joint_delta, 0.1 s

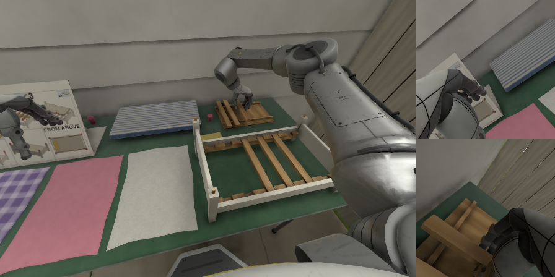R joints 93 41 -105 48 -97 90 -65, 760 -327 52, 0 0 -100, -1 -100 0, 19, tips 15 31 134, 25 66 135, 7 66 135, -11 67 131. L joints 41 97 -17 121 -94 76 -138, 492 353 232, 0 0 -100, -100 0 0, 104, tips 9 10 133, 25 -112 135, 6 -113 135, -11 -113 131. Torso joints 568. Base. Head -12 46. Camera 134 -16 507, 68 -14 -72, -21 -98 0

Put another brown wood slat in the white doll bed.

R529529502547506525509485t501518495i499491497m500494497r500499500 B500500500 E500500
